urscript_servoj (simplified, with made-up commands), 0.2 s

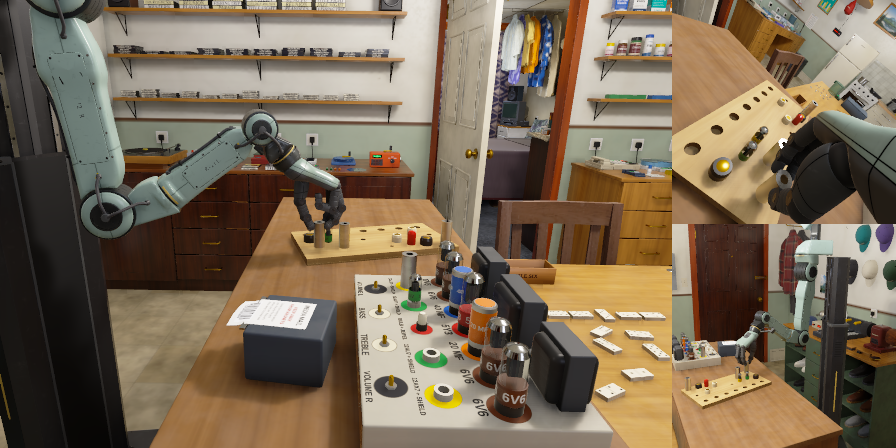R joints -38 -1 126 3 -85 -3, 430 307 88, 4 4 -100, 74 67 6, 18, tips 19 36 148, 31 72 150, 8 74 149, -13 50 70. Torso joints 720. Base. Camera 863 -609 388, -38 88 -29, 92 40 1
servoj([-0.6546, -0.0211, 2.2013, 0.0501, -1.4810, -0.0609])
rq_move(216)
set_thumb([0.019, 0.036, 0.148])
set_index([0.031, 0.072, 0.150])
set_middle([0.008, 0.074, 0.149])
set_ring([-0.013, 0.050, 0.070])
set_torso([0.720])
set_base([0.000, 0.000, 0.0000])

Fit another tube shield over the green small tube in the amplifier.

servoj([-0.5472, 0.0333, 2.2229, 0.1242, -1.5644, -0.1471])
rq_move(248)
set_thumb([0.020, 0.048, 0.145])
set_index([0.030, 0.065, 0.148])
set_middle([0.008, 0.068, 0.147])
set_ring([-0.013, 0.050, 0.069])
set_base([0.000, 0.000, -0.0003])
